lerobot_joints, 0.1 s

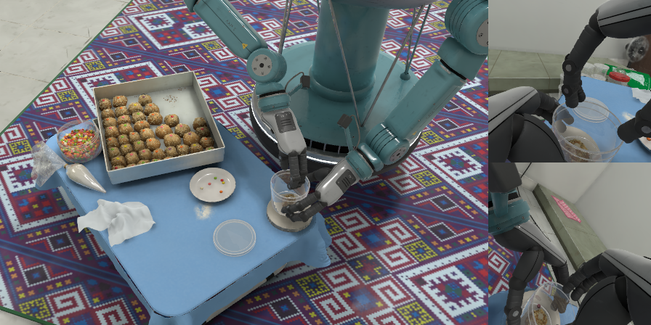R joints 25 25 -63 90 -30 -32 57, 402 -52 101, 11 7 -99, 83 54 14, 45, tips 15 17 124, 21 77 126, 4 77 126. L joints 34 2 -66 31 26 27 56, 412 -37 43, -2 -77 -64, -100 3 -1, 68, tips 15 -6 125, 21 -89 126, 4 -88 125. Torso joints 24. Camera 1102 39 851, -67 -18 -72, -28 96 2
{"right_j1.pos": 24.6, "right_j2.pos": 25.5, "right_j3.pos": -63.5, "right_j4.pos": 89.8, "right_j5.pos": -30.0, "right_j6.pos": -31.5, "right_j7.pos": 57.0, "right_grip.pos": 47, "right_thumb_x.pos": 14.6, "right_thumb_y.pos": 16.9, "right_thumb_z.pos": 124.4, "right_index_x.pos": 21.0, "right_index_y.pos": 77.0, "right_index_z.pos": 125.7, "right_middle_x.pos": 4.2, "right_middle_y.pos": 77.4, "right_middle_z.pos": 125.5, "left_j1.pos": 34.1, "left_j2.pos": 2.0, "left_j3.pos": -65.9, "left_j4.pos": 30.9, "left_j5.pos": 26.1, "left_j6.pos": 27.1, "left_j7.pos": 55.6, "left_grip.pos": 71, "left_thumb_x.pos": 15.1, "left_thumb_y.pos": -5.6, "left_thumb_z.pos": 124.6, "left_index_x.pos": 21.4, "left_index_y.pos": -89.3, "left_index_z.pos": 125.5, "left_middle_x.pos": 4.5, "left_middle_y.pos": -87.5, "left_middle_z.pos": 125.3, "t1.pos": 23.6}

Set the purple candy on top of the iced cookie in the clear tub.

{"right_j1.pos": 23.4, "right_j2.pos": 25.7, "right_j3.pos": -62.6, "right_j4.pos": 89.8, "right_j5.pos": -32.2, "right_j6.pos": -30.4, "right_j7.pos": 58.0, "right_grip.pos": 47, "right_thumb_x.pos": 14.7, "right_thumb_y.pos": 16.7, "right_thumb_z.pos": 124.4, "right_index_x.pos": 21.0, "right_index_y.pos": 77.2, "right_index_z.pos": 125.7, "right_middle_x.pos": 4.2, "right_middle_y.pos": 77.0, "right_middle_z.pos": 125.7, "left_j1.pos": 34.4, "left_j2.pos": 1.4, "left_j3.pos": -66.1, "left_j4.pos": 29.5, "left_j5.pos": 26.0, "left_j6.pos": 27.8, "left_j7.pos": 56.0, "left_grip.pos": 56, "left_thumb_x.pos": 15.5, "left_thumb_y.pos": -12.5, "left_thumb_z.pos": 124.6, "left_index_x.pos": 21.2, "left_index_y.pos": -83.6, "left_index_z.pos": 125.7, "left_middle_x.pos": 3.5, "left_middle_y.pos": -86.5, "left_middle_z.pos": 125.3, "t1.pos": 23.6}
